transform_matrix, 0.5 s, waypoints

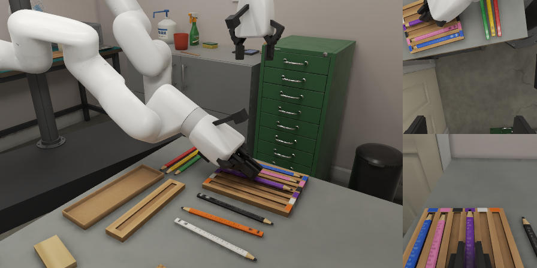R 556 203 47, 85 22 -47, 25 -97 0, 11. L 400 405 246, 13 -14 -98, -99 -1 -13, 89. Camera 929 -317 432, -64 63 -43, 70 71 0
right matrix: 0.455 0.251 0.855 0.556 0.113 -0.968 0.224 0.203 0.883 -0.005 -0.469 0.047; gripper: 0.011
left matrix: -0.009 -0.991 0.135 0.400 -0.990 -0.010 -0.137 0.405 0.137 -0.135 -0.981 0.246; gripper: 0.089

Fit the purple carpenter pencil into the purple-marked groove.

right matrix: 0.450 0.250 0.857 0.557 0.119 -0.968 0.220 0.202 0.885 0.002 -0.465 0.041; gripper: 0.007
